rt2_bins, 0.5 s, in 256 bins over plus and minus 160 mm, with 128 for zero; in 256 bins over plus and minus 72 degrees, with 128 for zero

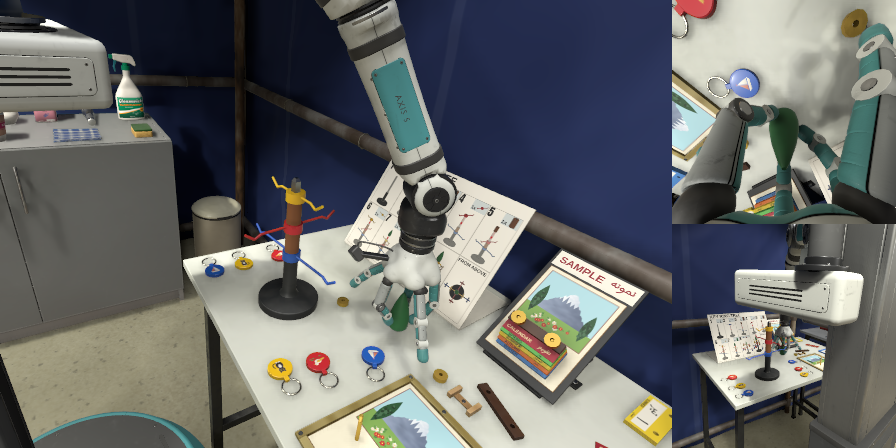R 541 -343 820, 0 0 -100, 98 -19 0, 32, tips 0 -24 147, 106 -35 135, 14 20 147, -14 19 147, -103 -34 138. Base. Camera 35 -673 1291, 62 64 -45, 76 -64 11

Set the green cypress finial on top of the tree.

0 114 168 213 132 134 128 228 128 128 128 122 131 132 127 127 127 128 127 127 129 128 129 128 128 128
